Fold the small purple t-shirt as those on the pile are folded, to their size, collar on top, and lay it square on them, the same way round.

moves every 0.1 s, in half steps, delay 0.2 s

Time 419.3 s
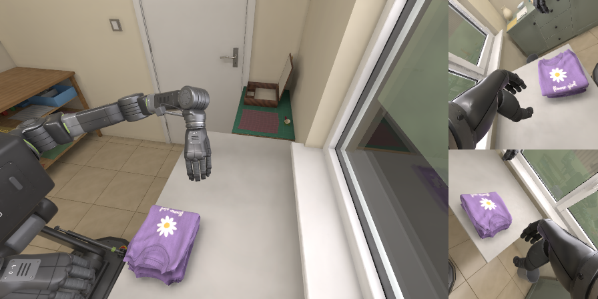C542 R419625281500600500597500525047t515516624i521578625m504578625r488578622l472580609e368615212 L477622360500600500492500600047t515485624i521422626m504422626r487422622l473420609e415600420

hold
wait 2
L497498499
L497498497
hold
hold
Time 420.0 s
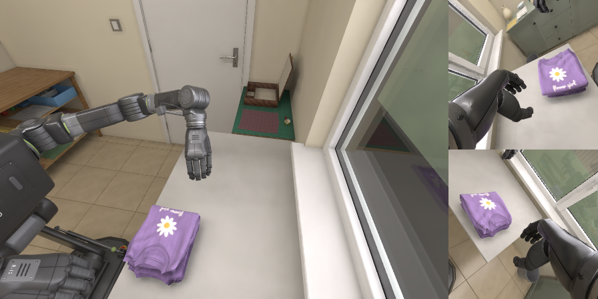C542 R419625281500600500597500525047t515516624i521578625m504578625r488578622l472580609e368615212 L477622360500600500492500600047t515485624i521422626m504422626r487422622l473420609e415600420

L498498501498500501500
hold
hold
hold
hold
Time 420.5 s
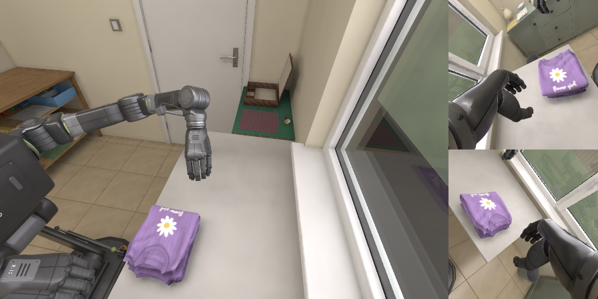C542 R419625281500600500597500525047t515516624i521578625m504578625r488578622l472580609e368615212 L477623360500600500492500600047t515485624i521422626m504422626r487422622l473420609e415600420

hold
hold
hold
hold
hold
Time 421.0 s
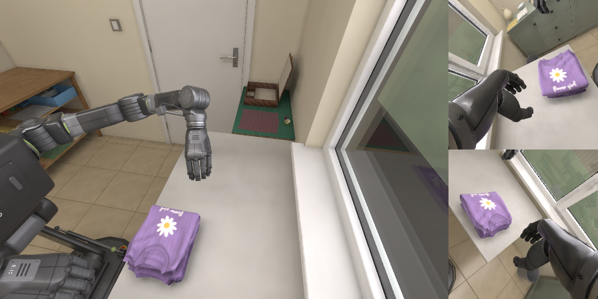C542 R419625281500600500597500525047t515516624i521578625m504578625r488578622l472580609e368615212 L477623360500600500492500600047t515485624i521422626m504422626r487422622l473420609e415600420

hold
hold
hold
hold
hold
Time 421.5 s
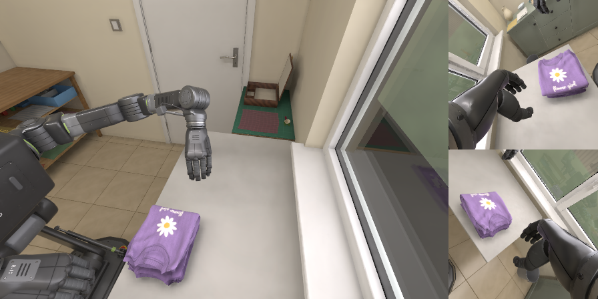C542 R419625281500600500597500525047t515516624i521578625m504578625r488578622l472580609e368615212 L477623360500600500492500600047t515485624i521422626m504422626r487422622l473420609e415600420

done
